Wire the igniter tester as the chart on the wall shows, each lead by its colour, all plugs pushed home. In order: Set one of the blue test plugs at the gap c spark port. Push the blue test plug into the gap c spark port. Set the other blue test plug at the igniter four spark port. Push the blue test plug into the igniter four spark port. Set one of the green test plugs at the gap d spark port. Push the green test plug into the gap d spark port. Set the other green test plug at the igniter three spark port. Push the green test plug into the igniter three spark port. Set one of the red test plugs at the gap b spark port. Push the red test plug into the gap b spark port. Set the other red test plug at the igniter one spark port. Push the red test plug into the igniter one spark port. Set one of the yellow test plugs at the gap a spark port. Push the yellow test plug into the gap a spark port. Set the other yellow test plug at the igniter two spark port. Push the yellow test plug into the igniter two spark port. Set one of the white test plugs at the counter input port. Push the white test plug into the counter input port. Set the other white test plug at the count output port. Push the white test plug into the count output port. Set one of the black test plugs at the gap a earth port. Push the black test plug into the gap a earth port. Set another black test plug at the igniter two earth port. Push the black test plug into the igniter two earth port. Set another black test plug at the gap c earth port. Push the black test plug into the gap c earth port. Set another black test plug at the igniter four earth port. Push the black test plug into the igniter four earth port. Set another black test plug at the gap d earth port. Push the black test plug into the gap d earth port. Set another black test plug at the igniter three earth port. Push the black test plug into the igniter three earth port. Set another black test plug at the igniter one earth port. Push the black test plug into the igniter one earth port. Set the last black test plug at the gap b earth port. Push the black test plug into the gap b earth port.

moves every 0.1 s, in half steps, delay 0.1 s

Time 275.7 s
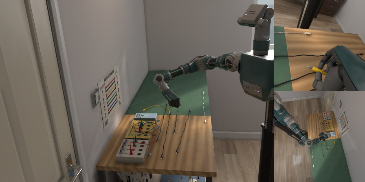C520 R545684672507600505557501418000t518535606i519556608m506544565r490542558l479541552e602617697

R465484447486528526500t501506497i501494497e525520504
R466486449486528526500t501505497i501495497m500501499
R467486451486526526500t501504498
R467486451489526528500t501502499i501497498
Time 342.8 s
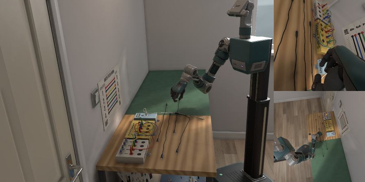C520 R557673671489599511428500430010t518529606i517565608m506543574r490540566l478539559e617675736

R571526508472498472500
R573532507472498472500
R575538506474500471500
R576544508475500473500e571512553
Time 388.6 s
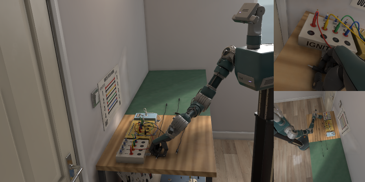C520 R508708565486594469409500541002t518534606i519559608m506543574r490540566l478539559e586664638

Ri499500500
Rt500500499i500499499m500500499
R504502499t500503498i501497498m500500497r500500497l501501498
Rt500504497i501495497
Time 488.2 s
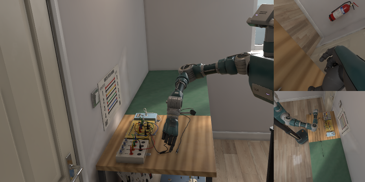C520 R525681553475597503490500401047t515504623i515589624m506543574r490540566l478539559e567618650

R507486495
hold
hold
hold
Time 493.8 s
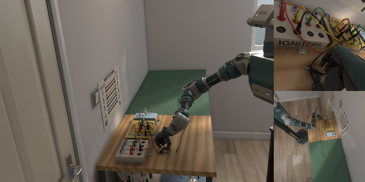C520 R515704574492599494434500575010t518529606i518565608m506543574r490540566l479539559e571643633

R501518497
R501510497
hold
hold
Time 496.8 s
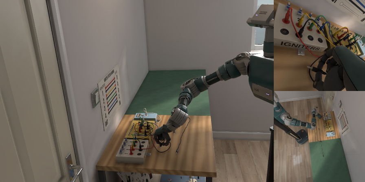C520 R515691575502600504421499562000t517535606i520555608m506545563r490542556l478542551e567637634

R506458500520470486500e484470497
R505460502523470487500
R505462502523470487500
R507464502523470487500
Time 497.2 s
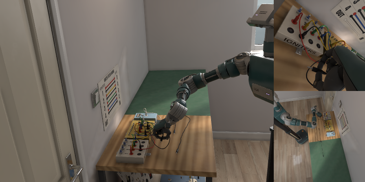C520 R517683576509597521410499543000t517535607i520555608m506545563r490543556l478542551e564631633

R508466504524470489500
R508466505522470492500
R509468507523470493500
R508470510524470495500
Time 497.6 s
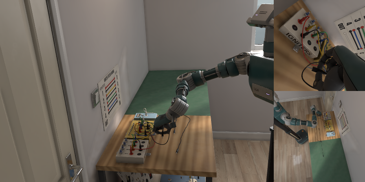C520 R518676578508592539403499523000t517535607i520555608m506545563r490543556l478542551e562626633

R502472512526470497500
R495476515526470497500
R486484514525470499500
R479490512524470502500
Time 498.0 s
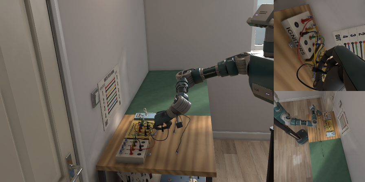C520 R516672581501584554400499503000t517535607i520555608m506545563r490543556l478542551e561622634

R474496512524470502500e495478504
R474498510525470504500
R473498508525470504500
R472500506526470505500
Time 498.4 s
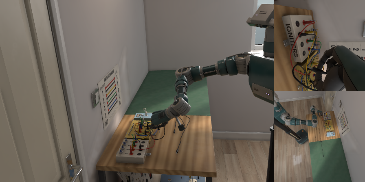C520 R509671585485571568402499479000t517535607i520555608m506545563r490543556l478542551e560618635

R470500507524470508500
R470502507522470509500
R470502507522470509500
R470504507523470511500
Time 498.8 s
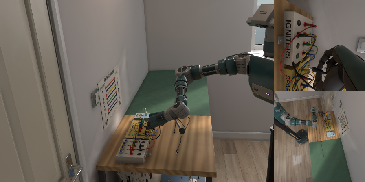C520 R502671586468559574408499461000t517535607i520555608m506545563r490543556l478542551e560617636

R468506506522470513500
R466508506521470516500
R462510508519468516500e505498513
R463516510517470517500e505498513
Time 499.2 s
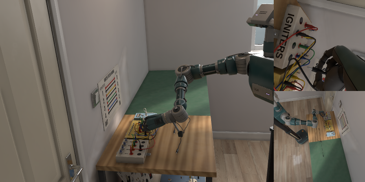C520 R492673588444541572420498440000t517535607i520555608m506545563r490543556l478542551e561616639

R470524507512476515500e505508507
R481534505508484510500e501512497
R492532501504492505500e502518495
R497524499e502516495
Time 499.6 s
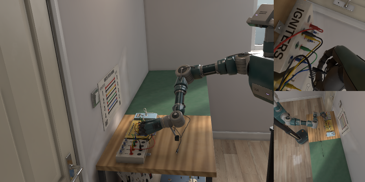C520 R488678589435534568427497432000t517535607i520555608m506545563r490543556l478542551e562618639

R504514499e500508496
R504504499
hold
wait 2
R509500495496500501500
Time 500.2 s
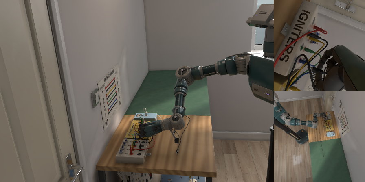C520 R488680589435534568427497432000t517535607i520555608m506545563r490543556l478542551e562619638

R512502491494500500500
R512514493
R509522495498500501500
R505528496
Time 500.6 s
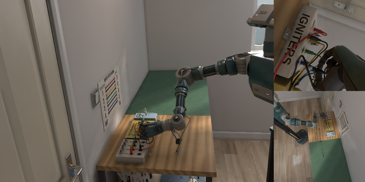C520 R489683588435536567427495432000t517535607i520555608m506545563r490543556l478542551e562621638

R503524497
R501518502
R499510503
R495504504
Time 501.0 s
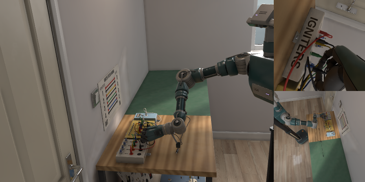C520 R489687588435536567427494432000t517535607i520555608m506545563r490543556l478542551e562624636

R493502505
R495500504
R499500503
R501502502
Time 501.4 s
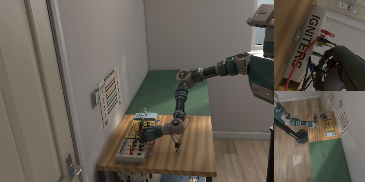C520 R488688589435536567427494432000t517535607i520555608m506545563r490543556l478542551e562624637

R502504499
R504504499
hold
hold
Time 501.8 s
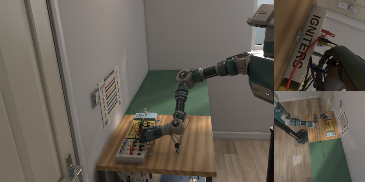C520 R488688589435536567427494432000t517535606i520555608m506545563r490543556l478542551e562624636

R502502499
hold
R504496499
R504492499
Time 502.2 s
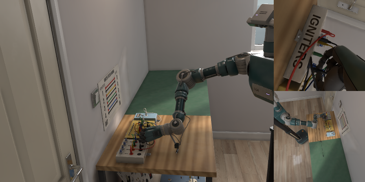C520 R488688589435536567427494432000t517535606i520555608m506545563r490543556l478542551e562624636

R504492499
R505494496
R504498494
R503502497
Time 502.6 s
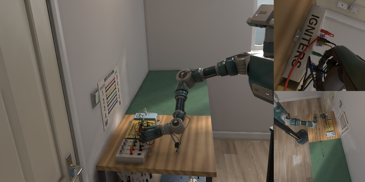C520 R488688589435536567427494432000t517535606i520555608m506545563r490543556l478542551e562624637

R502506499
R504506499
hold
R504502499
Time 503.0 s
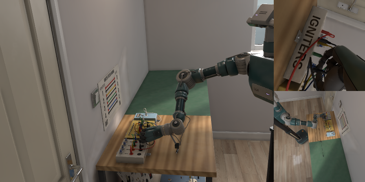C520 R488688588435536567427494432000t517535606i520555608m506545563r490543556l478542551e562624636

hold
hold
R502496499
R502492499
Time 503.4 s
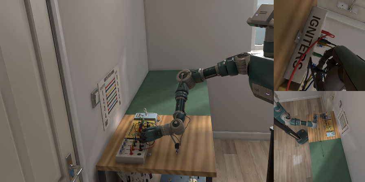C520 R488688588435536567427494432000t517535606i520555608m506545563r490543556l478542551e562624636

R499492503
R497494503
R499498503e496494495
R502502499
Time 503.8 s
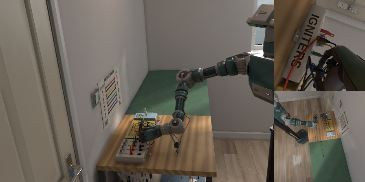C520 R487688589435536567427494432000t517535606i520555608m506545563r490543556l478542551e562623637

R502506499
R502506499
hold
R504500499
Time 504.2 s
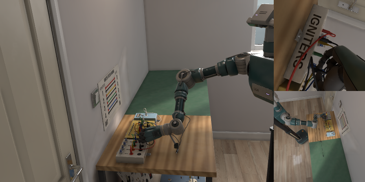C520 R487689589435536567427494432000t517535606i520555608m506545563r490543556l478542551e562624636

hold
hold
Rt502511494i501490494
Rt503516491i502485491m500500501r500499501
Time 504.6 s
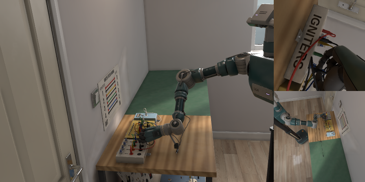C520 R487689589435536567427494432000t517535606i522555608m506545563r490543556l478542551e562624636

R504504499t502519489i500483488
R508506499t502519489m500501500
R506506498i503482487m500500499r500501499
R504508499
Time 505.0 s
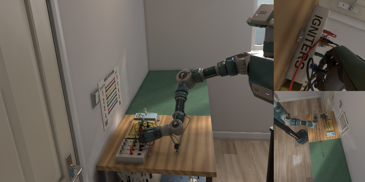C520 R487690589435536567427494432000t515536606i519555608m506545563r490543556l478542551e562624636

R502508499
R503506501
R503504501
hold
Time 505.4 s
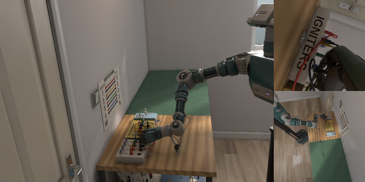C520 R487691589435536567427494432000t515536606i519555608m506545563r490543556l478542551e562625635

hold
R502500499i504483488
R502496499t505514492i503488491m500500502r500499502l500499501
R502494499t504505498i501498497m500499504r500499503l500499503
R503494501t502498500i499505499m500499509r500497508l501497506
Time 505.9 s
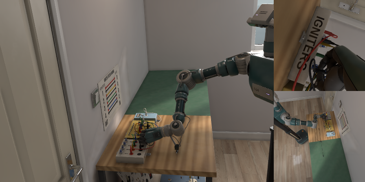C520 R487691589435536567427494432000t516536606i519555608m506545564r490543558l478541552e562625635

R502488499502500499500t502497500i499506500m500499506r500498508l501498507
R502480499503500497500i499506500r500499505
R504476499503500497500t501498500i500503500m500500502r500500502
R504478500503500497500i500501500m500500502r500500501
